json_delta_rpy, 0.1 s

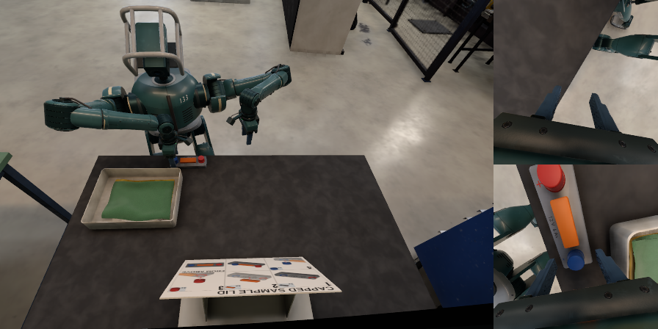R 274 -38 43, 0 -1 -100, 97 -26 0, 68. L 309 289 122, 0 -1 -100, -100 0 0, 50. Base. Camera 979 8 863, -56 25 -79, 33 94 6

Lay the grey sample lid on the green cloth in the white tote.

{"right": {"position": {"x": 1.8, "y": 6.7, "z": 1.0}}}
